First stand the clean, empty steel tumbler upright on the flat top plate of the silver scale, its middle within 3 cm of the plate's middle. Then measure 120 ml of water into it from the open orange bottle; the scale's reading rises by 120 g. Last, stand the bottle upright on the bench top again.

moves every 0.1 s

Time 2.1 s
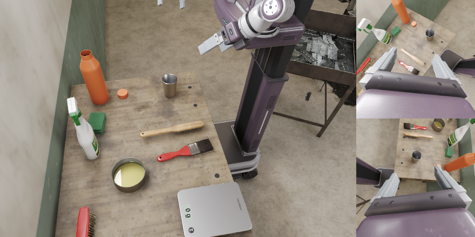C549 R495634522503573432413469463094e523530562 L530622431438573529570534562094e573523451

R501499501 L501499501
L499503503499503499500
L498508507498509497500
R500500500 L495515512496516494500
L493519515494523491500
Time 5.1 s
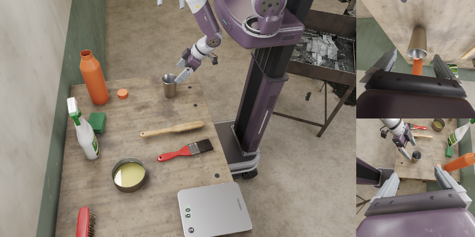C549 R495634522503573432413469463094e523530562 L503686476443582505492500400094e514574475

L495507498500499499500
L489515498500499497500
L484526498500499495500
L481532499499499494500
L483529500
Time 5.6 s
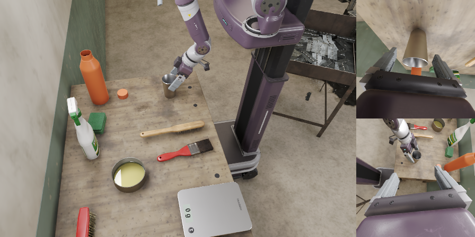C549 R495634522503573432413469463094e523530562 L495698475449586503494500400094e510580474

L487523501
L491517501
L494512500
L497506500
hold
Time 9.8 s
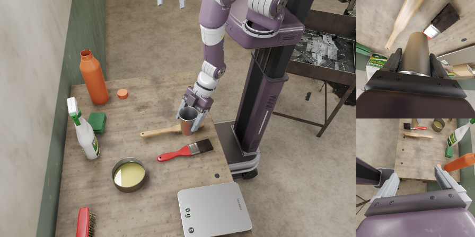C549 R495634522503573432413469463094e523530562 L512688404463586465570501429070e532569423

L518498443499484500500
L518498443499485499500
L518498443500486499500
L518498443500487500500
L517498444499488500500
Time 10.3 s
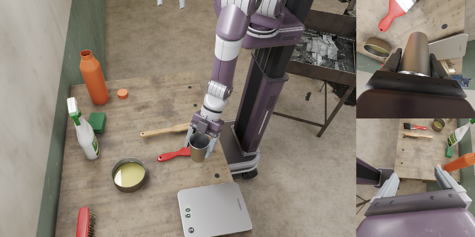C549 R495634522503573432413469463094e523530562 L522688375474586457586501449070e543570411

L517498444499489500500
L517498444499490500500
L517498444499491500500
L517499445499492500500
L515508450500493500500
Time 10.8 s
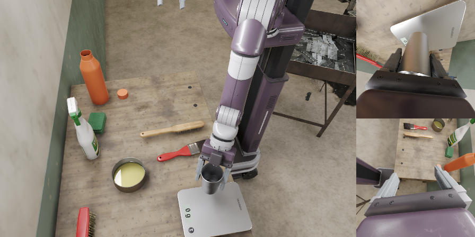C549 R495634522503573432413469463094e523530562 L530688345482586453593500464070e552576402

L513518459500494500500
L509524475499496500500
L504523489
L501518498
L500512501
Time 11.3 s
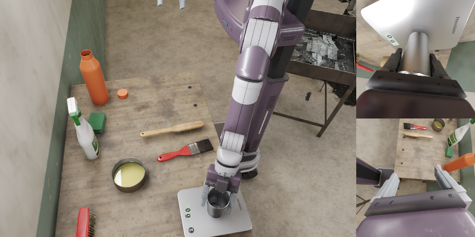C549 R495634521503573432413469463094e523530562 L534699333485586452595500470070e554591397

L500506502
L501501501500500500525
hold
hold
L500499502
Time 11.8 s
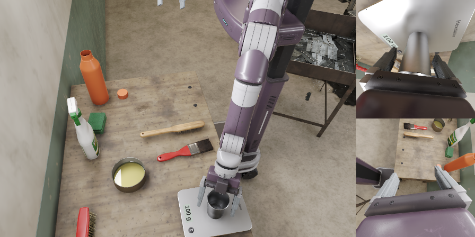C549 R495634522503573432413469463094e523530562 L534701333485586451595500470094e554593396

hold
hold
hold
hold
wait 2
L500498502
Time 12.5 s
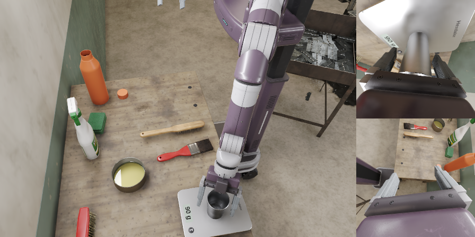C549 R495634522503573432413469463094e523530562 L534701333485586451595500470094e554593396

hold
hold
hold
L503491505
L504482510
L506470516
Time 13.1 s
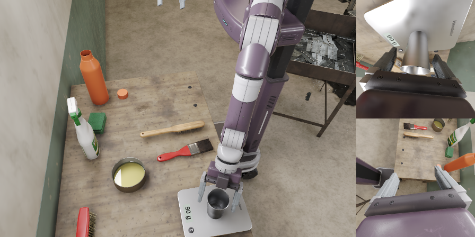C549 R495634521503573432413469463094e523530562 L535696336485586451595500470094e554589397

L506462522499500501500
L504458529497501501500
L498460534496503501500
L487471540496506502500
L476484544495509502500
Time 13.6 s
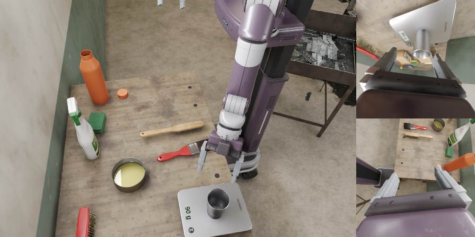C549 R496634522503573432413469463094e523530562 L533679353480582447594500465094e554568406

L469494546494511503500
L466498546494512503500
L465499546494513504500
L465499546493514504500
L465499547493514505500
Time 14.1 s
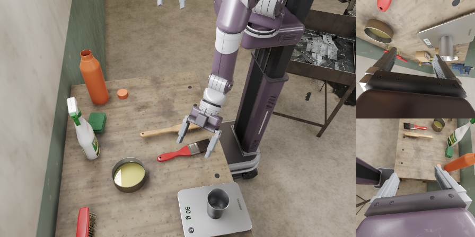C549 R495634522503573432413469463094e523530562 L515678375464574444584499445094e543567415

L465499547493515506500
L465499548494516506500e475511518
L465499548494516506500e474512520
L465499548494516507500e474514522
L464499548494516508500
